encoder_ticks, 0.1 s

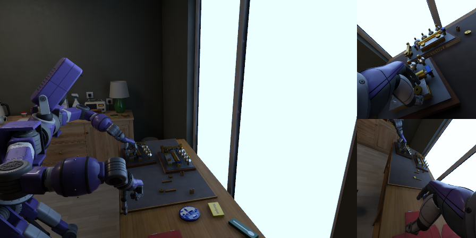R joints 116 82 -88 83 122 -71 -62, 471 -430 206, 0 0 -100, 54 84 0, 47, tips 15 4 124, 15 89 126, 7 43 74, -10 40 66. L joints 106 73 -101 116 37 -57 78, 504 320 84, 3 -1 -100, -97 -25 -3, 30, tips 15 -24 125, 24 -69 125, 6 -69 125, -10 -40 66. Torso joints 417. Base. Camera 456 -1191 748, 25 93 -27, 97 -26 0
3364,2985,1046,2989,3433,1240,1338,47,15,4,124,15,89,126,7,43,74,-10,40,66,3254,2881,897,3370,2474,1403,2934,30,15,-24,125,24,-69,125,6,-69,125,-10,-40,66,417,0,0,2048

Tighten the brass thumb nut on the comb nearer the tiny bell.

3363,2985,1046,2988,3434,1241,1337,47,15,5,124,15,90,126,7,43,74,-10,40,66,3244,2789,915,3360,2469,1154,3227,29,15,-24,125,24,-69,125,6,-69,125,-10,-40,66,418,0,0,2048
